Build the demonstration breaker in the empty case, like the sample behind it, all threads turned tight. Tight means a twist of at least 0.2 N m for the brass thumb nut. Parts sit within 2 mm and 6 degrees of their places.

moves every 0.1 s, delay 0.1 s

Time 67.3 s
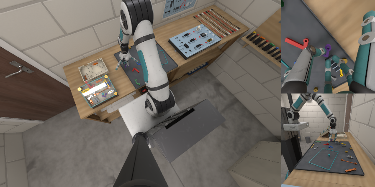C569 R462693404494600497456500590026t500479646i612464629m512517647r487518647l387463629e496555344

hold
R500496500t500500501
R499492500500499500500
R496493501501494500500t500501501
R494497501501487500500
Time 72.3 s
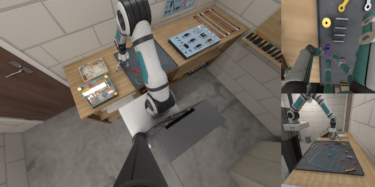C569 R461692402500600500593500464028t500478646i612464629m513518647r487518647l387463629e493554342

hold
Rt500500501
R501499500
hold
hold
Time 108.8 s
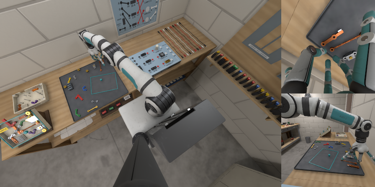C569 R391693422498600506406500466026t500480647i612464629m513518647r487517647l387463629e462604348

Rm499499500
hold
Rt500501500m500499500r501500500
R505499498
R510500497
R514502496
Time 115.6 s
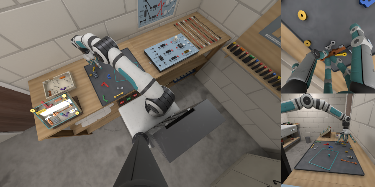C569 R387689405503599510411507454007t500488647i591470645m507510646r493509646l400467640e455589337

B500566500
B499566500
Rm498490495 B499566500
B500565500
B500563501
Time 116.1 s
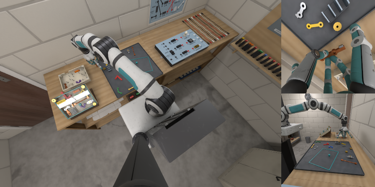C569 R387689405503599510411507454007t500488648i591470645m508510646r493509646l400467640e456589337

B500561501
B500559500
B500556500
B499552500
B499548500
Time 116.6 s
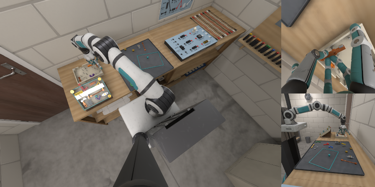C569 R387689406503599510411507454007t500488648i591470645m508510646r493509646l400467640e457589338

B500544500
B500540500
B500535500
Rm499490496r506482488 B500530500
B500525500
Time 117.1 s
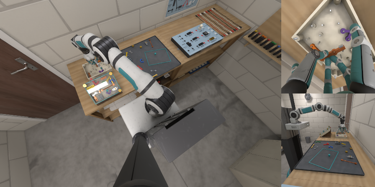C569 R388689406503599510411507454007t500488648i591470645m508510646r493509646l400467640e458589339

B500519500
B500513500
B500508500
hold
hold
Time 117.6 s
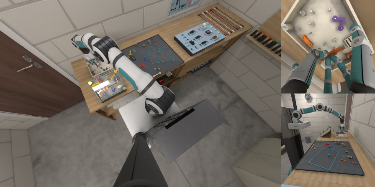C569 R388689406503599510411507454007t500488648i591470645m508510646r493509646l400467640e459588339

hold
hold
hold
R497503499
R493507499
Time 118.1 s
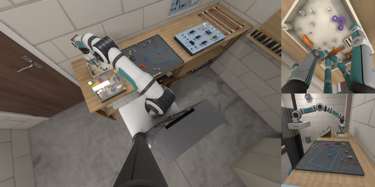C569 R387689405503599510411507454007t500488648i591470645m508510646r493509646l400467640e458590339

R492507499t500520487r505481488
R495505499
R498503499
R501501499
hold
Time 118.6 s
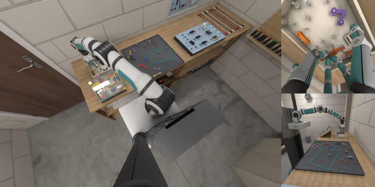C569 R383693405503599510411507454007t500488647i591470645m508510646r493509646l400467640e457595339

R502499500
hold
hold
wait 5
R503499500500500499500
R504500500500498497500m500490495
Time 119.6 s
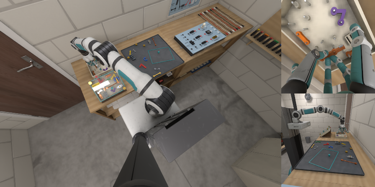C569 R384693405503599510411507454007t500488647i591470645m508510646r493509646l400467640e456596339

R504501500500497496500
R502502499500498496500
R502502499
R502503499500499499500
R502503500
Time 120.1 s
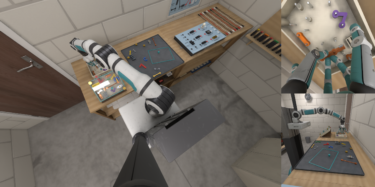C569 R385695405509599510413512452007t500488648i591470645m508510646r493509646l400467640e455600339

R501504499
R501503499
R502503499
R502503500
R502503500
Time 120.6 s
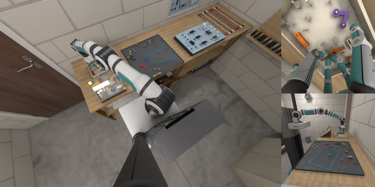C569 R384698405509599510414513451007t500488648i591470645m508510646r493509646l400467640e455603339

R501503499m501491496r504481488
R502503499
R502502499
R502501499
hold
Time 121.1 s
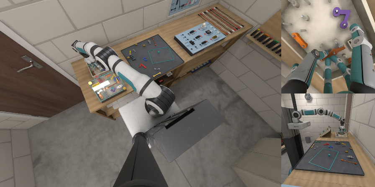C569 R384700405509599510414513451008t500488648i591470645m508510646r493509646l400467640e455604340

hold
hold
R502497500
R502495500
R501493499
R501492499
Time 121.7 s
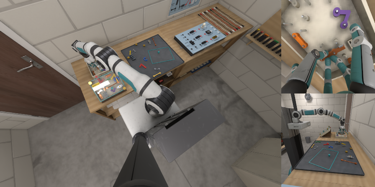C569 R384699405509599510414513451008t500488648i591470645m508510646r493509646l400467640e455603339

R502491499
R502490499
R502489500
R502489499
R504486499
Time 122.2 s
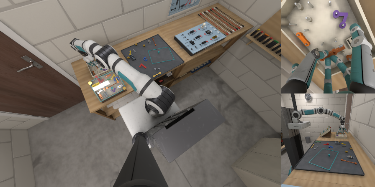C569 R385694405509599510414513451008t500488648i591470645m508510646r493509646l400467640e455600339

R507483499
R519484498
R532489495499499500500
R544494493
R551498492499499501500
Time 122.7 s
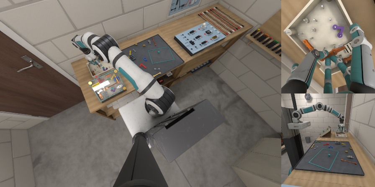C569 R397689403509599509414512450008t500488648i591470645m508510646r493509646l400467640e462581338

R554499492
R555500492499499500500
R555500492499499500500t500521486m501492497
R555500492499499500500
R556500492499499500500
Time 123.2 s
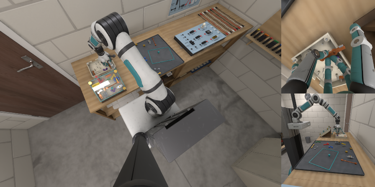C569 R426689399507599508415510448008t500488647i591470645m509510646r493509646l400467640e476561337

R556500492498499500500
R555500492499499500500
R555500492499498500500
R555500492
R555500493499499500500
